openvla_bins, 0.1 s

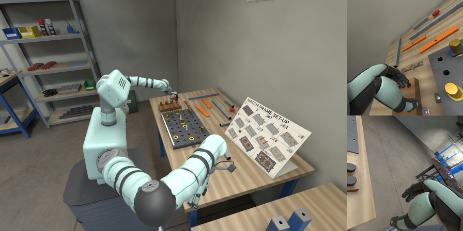R 94 305 610, 5 84 54, -64 44 -62, 45, tips 12 10 104, 18 68 105, 3 68 106. L 7 -123 1449, 5 84 53, -71 41 -58, 36, tips 13 -15 105, 18 -64 105, 4 -63 105. Base. Camera 762, -5 -84 -54

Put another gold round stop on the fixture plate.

128 128 128 128 128 128 145 128 128 128 128 128 128 128 128 128 122 118 145 128 129 128 113 128 128 128 128 128 128 128 128 128 128 128 128
